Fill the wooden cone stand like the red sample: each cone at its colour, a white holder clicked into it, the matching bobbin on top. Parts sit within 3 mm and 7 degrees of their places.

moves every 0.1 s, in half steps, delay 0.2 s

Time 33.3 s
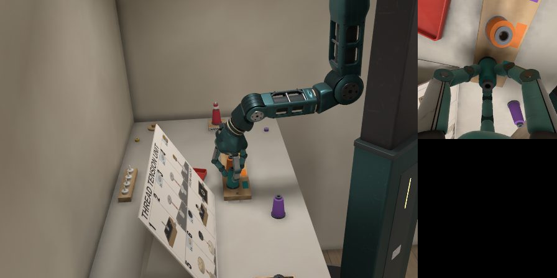C529 R506694537500600500596500472031t500477652i521512652m478513652e587628543

Rt500497500
Rt500497500
Ri501501500
hold
Rm499501500
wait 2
R500492500
R500482500
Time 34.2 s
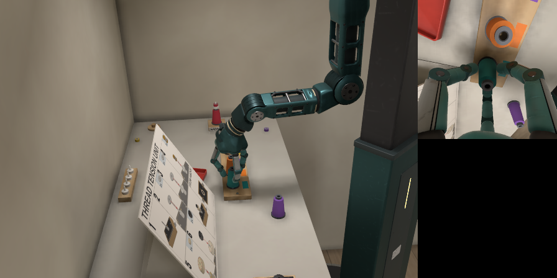C529 R506694537500600500596500472037t500473652i523513652m476514652e587628543

R500470500
R502462498
R508460488500504500500
R516460477500510500500
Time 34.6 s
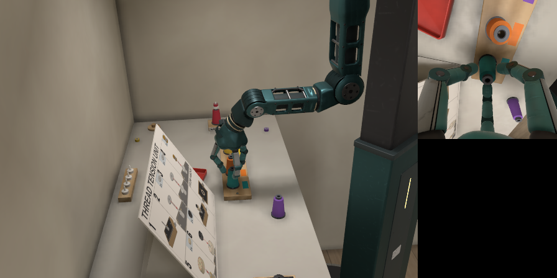C529 R506688537500600500596500472037t500473652i523513652m476514652e588627543

R531460456500512500500
R546464437500512500500
R558478425500512498500
R568494422500514498500
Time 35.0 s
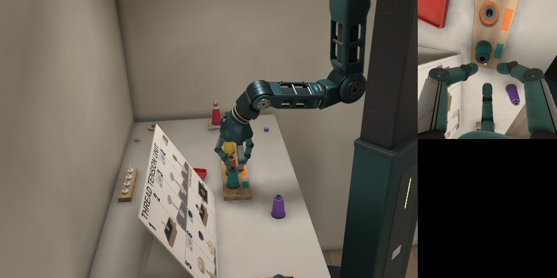C529 R513679526499600500593501464037t500473652i523513652m476514652e590627546

R574510423500518498500
R577520428500520498500
R571524439498516498500
R560524449498510498500
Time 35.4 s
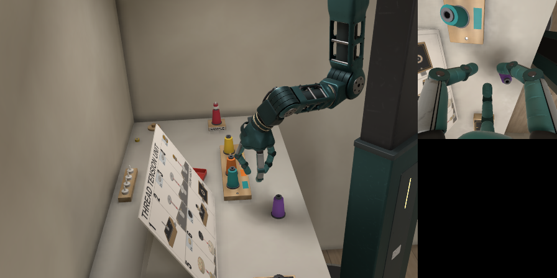C529 R527681513499600501589501454037t500473652i523513652m476514652e589627550

R543522464500506498500
R526516475500504498500
R512508488
R504504497
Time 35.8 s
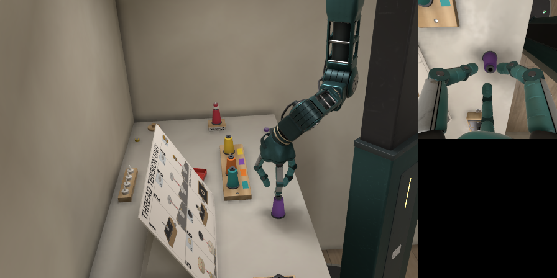C529 R536685504499600500586501449037t500473652i523513652m476514652e587627551

hold
hold
R500514500
R502530500
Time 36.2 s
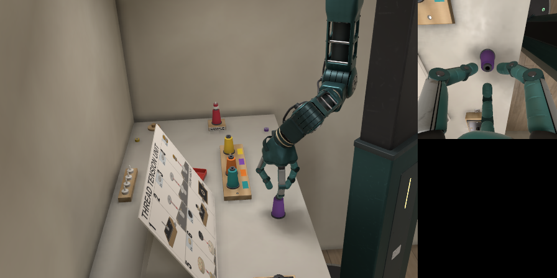C529 R537685504500600500586500449037t500473652i523513652m476514652e587627551

R502546500
R500552500
R500544500
R500530500
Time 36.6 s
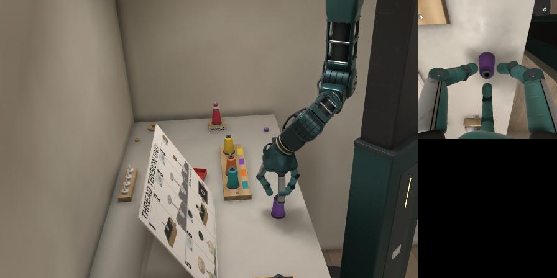C529 R537694504500600500586500449037t500473652i523513652m476514652e586627551

R500514500
hold
R500500500
Rt500504500i496498500m503498500
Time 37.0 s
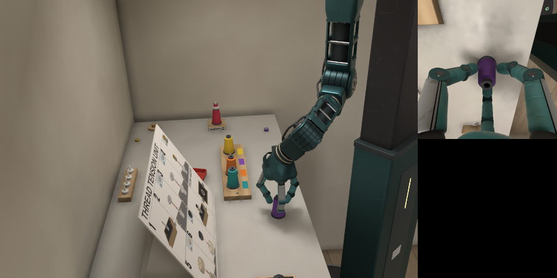C529 R537698504500600500586500449037t500473652i523513652m476514652e586627550

hold
Rt500504500
Rt500504500i497498500m503498500
Rm503498500
Rt500499500i500500501
R500502500t500504498i493496497m506497497
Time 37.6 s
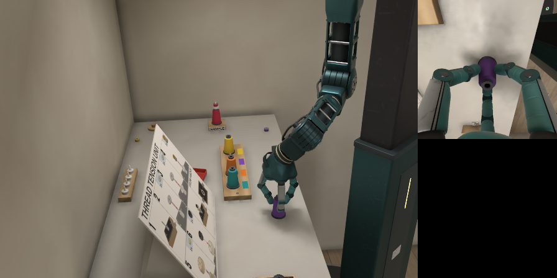C529 R537698504500600500586500449028t500478652i519511653m480512652e586627550

Rt500511496i486492493m513493494
Rt500511496m512493494
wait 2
Ri487492493m512493494
hold
Ri486492493m513493494
Rt500511495
R500494500i485491492m514492493
R498484502
R492472512500504500500
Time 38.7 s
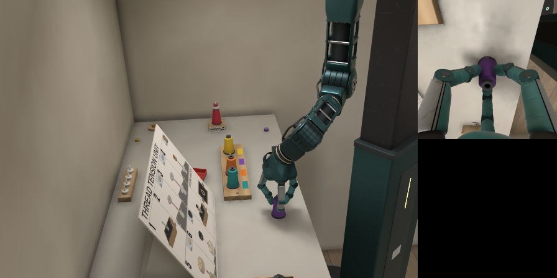C529 R537698504500600500586500449025t500480652i518510652m481511652e586627550

R484462527500510500500t500512494i484490491
R473456547500516500500m515491492
R464450563500522500500
R460448574500524500500t500513494i483489490m516490491
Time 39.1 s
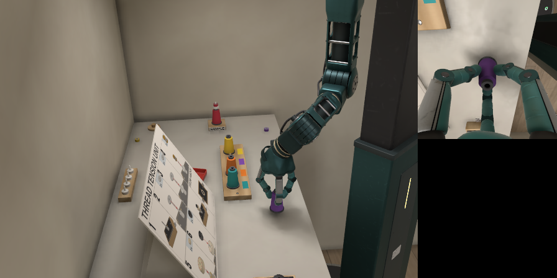C529 R534690509500600500582500443025t500480651i518510652m481511651e588627552

R461450582502522500500
R462454586502520500500
R462460590502516500500
R465464593502512502500
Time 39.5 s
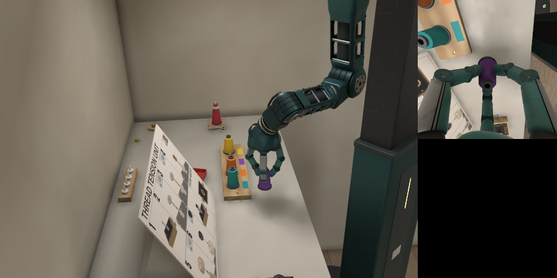C529 R527681524501600500573499432025t500480651i518510652m482511651e593627550

R467464595502510502500
R467470595502508502500
R463480595502508502500
R459498594502510502500
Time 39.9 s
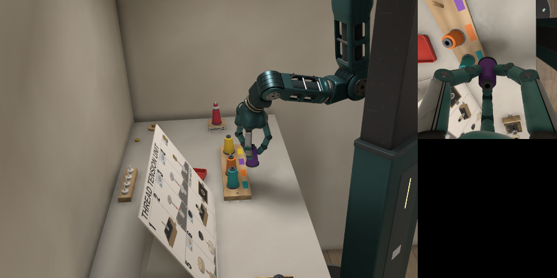C529 R519673546501600499567499425025t500480651i518510652m482511651e594627544

R455518591502512500500
R457532580502512500500
R461538567502510502500
R470536548502508502500
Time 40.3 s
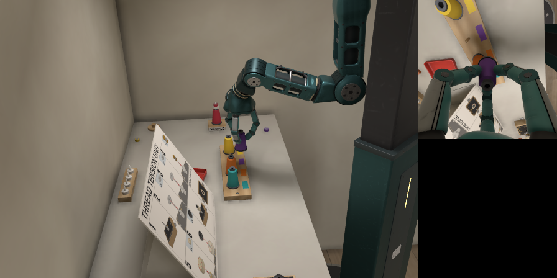C529 R511674563501600499561499421025t500480651i518510652m482511651e585628541

R479528530
R488518514
hold
R498502500
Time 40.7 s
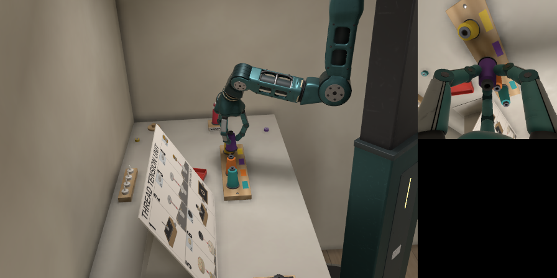C529 R506681572500600500557500418025t500480651i518510652m482511651e580628542

hold
hold
hold
R500508500
R500518500
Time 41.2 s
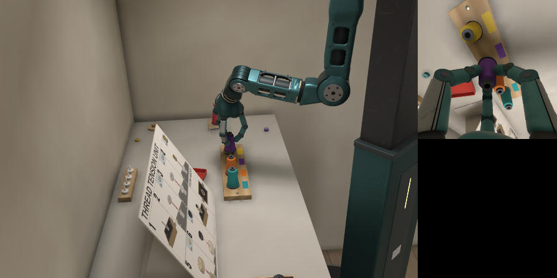C529 R505681572500600500557500418025t500480651i518510652m482511651e580628542

R500524500
R500526500
R500530500
R500530500
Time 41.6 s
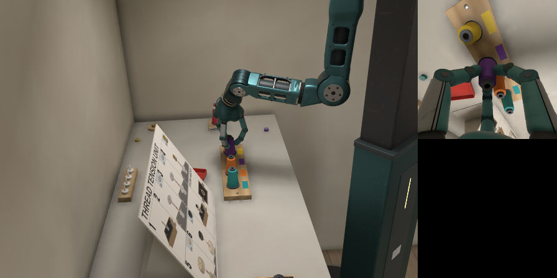C529 R505686572500600500557500418025t500480651i518510652m482511651e580628542

R500528500
R500524500
R500518500
R500514500t500510496i487491493m512493494
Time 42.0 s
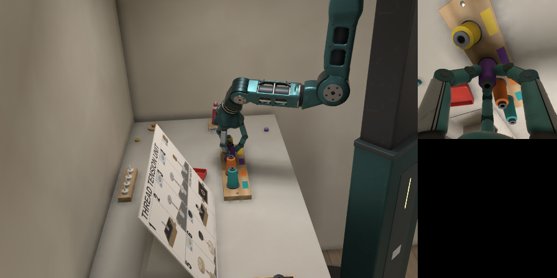C529 R506692572500600500557500418025t500480651i518510652m482511651e579628542

Rt500503499i495497498m504497498
Rt500499500i501500500m499500500
R500504500t500499500
Rt500498500i501501500m499501500
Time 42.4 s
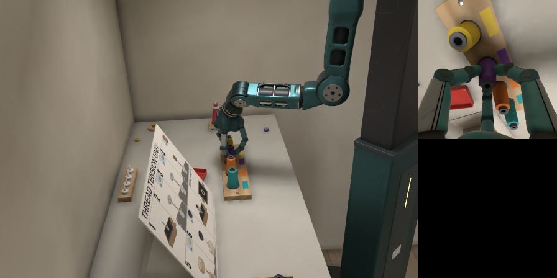C529 R505694572500600500557501418028t500478652i519511652m480511652e579628542

Rt500498500i502501500m498501500
Rt500497500i502501500m498501500
Rt500498500
Rt500498500i502501500
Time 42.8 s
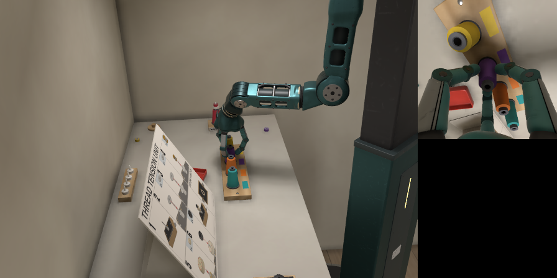C529 R505694572500600500557500418033t500475652i521512652m478513652e579628542

Ri502501500
Rt500498500m499501500
Rm499501501
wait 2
R500490500
R500482500
R500470500
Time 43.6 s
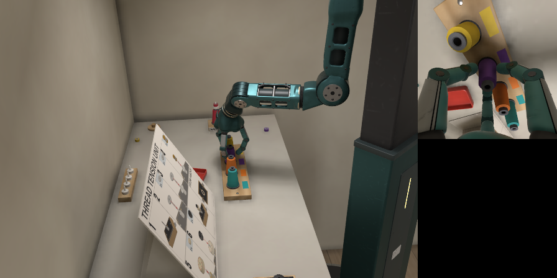C529 R505693572500600500557500418037t500473652i523513652m477513653e579628542

R502464500
R511456496498504500500
R525452490498510500500t500502501i498499501m503499500
R542444485500516498500t500507501i493496501m507496500
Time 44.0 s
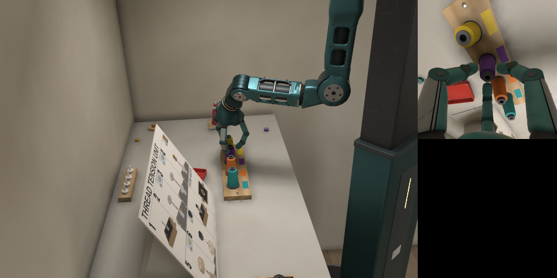C529 R507685572500600500556500417037t500473652i523513652m477513653e581628542

R558438482500520498500t500511500i490494500m510494500
R564442481500520500500t500504499i494497498m506497498
R560452484500518500500t500502500i498499500m502499500
R546468486500514498500t500501499i498499499m502499499
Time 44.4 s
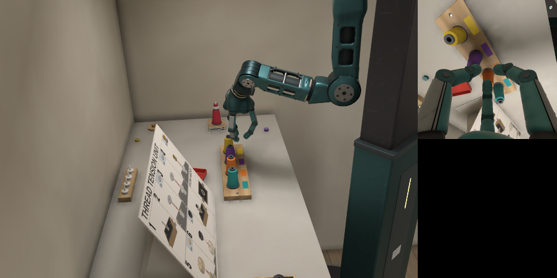C529 R519672568499600500544501410019t500481652i515509652m485509652e589627540

R531482491500508498500t500508497i491495496m509495496
R513492496t500502500i498499500m501499500
R504498499t500501500i498499499m502499499
Rt500505498i493496497m507496497
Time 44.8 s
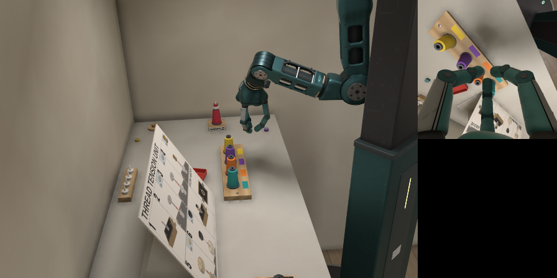C529 R524669566499600500539500408008t500486651i510506650m490506650e595627540

Rt500499501i500500501m499501501
Rt500504499i495497498m504498498 B499500501
Rt500497502i506503503m495503503 B492500508
B478500521
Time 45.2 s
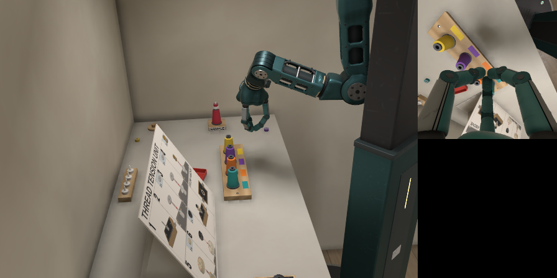C529 R524669566500600500539500408006t500487651i508505650m491505650e595627540

B462499535
R507496491 B450498546
B444498552
B443497552
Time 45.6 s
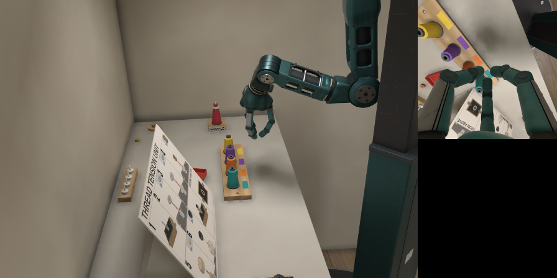C529 R531669546500600500550500413013t500485652i513508652m487507652e603627530

B447498549
B457498540
B471499527
B486500513
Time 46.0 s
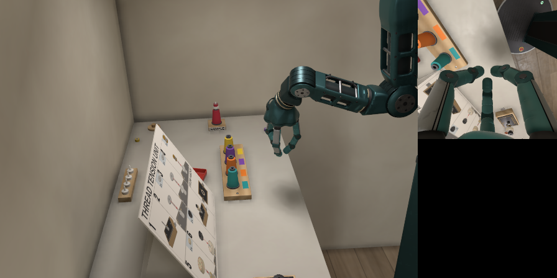C529 R544669523500600500560501420014t500485652i513508652m487507652e618627515

B498500509
B503500519
B505500536
B505500551
